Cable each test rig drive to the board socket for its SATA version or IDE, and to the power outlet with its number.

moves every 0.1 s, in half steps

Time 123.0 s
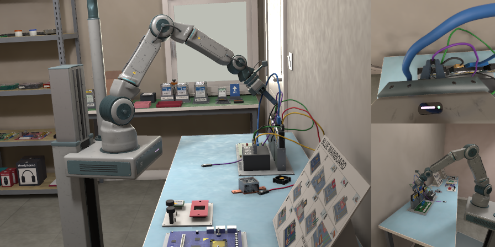C512 R590593740567574493493497400011e474507738

R510516499
R502518500
R494514500
R488506499
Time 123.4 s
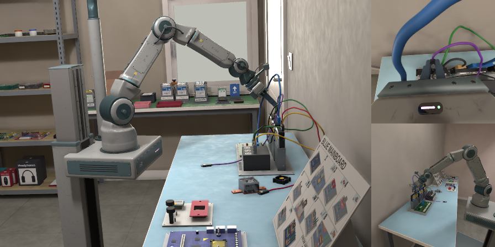C512 R591597740567574493493497400011e475509739

R486502501
R486500499
R490498499
R494498500
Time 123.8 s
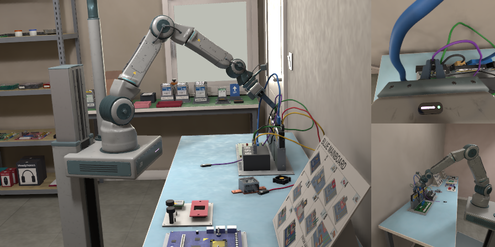C512 R588597740567574493493497400011e474508740

hold
R498500500
hold
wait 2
R498504498
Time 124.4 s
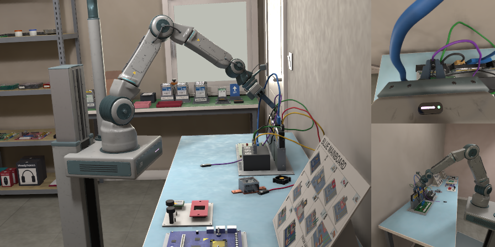C512 R588597740567574493493497400011e473508740

R498508496498502498500
R498510496
R498510500
R500510500
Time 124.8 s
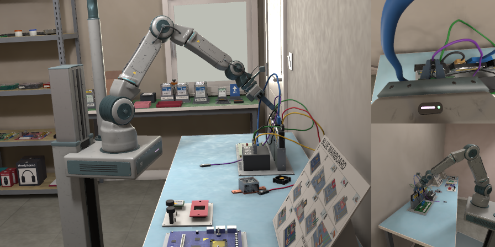C512 R588599740568573492492496400011e473509742

R500510500
R500516500
R498520500
R498526500
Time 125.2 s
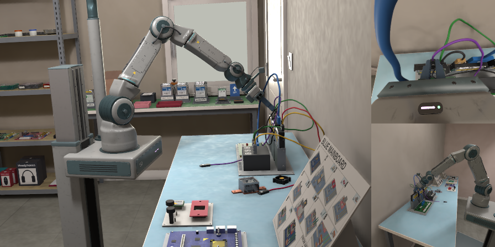C512 R588599740569572492492496400011e473509743

R498530500
R500528500
hold
R500526500499500508500
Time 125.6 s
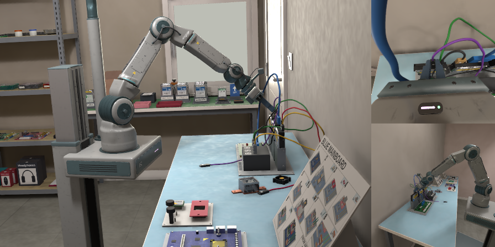C512 R587600740570571492492496400011e474510743

hold
hold
R500518500
R500512500
